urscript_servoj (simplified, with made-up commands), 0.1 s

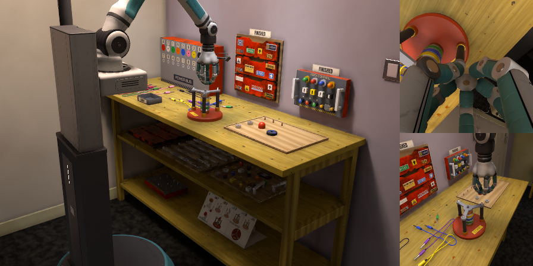R joints -8 30 107 -1 44 -159, 572 68 213, 0 -1 -100, -98 21 0, 22, tips 0 -18 147, 17 -5 146, 11 16 146, -11 16 147, -19 -6 146. Torso joints 837. Base. Camera -574 -1649 704, 51 79 -35, 84 -54 1
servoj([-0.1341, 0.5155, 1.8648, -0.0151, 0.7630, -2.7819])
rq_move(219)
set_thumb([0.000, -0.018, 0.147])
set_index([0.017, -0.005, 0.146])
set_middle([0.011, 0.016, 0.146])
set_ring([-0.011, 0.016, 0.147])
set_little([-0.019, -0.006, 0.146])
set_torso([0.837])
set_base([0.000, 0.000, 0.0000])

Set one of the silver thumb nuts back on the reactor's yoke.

servoj([-0.1729, 0.5282, 1.8713, -0.0022, 0.7407, -2.9061])
rq_move(243)
set_thumb([0.000, -0.007, 0.140])
set_index([0.004, -0.002, 0.138])
set_middle([0.001, 0.003, 0.138])
set_ring([-0.001, 0.002, 0.138])
set_little([-0.005, 0.001, 0.138])
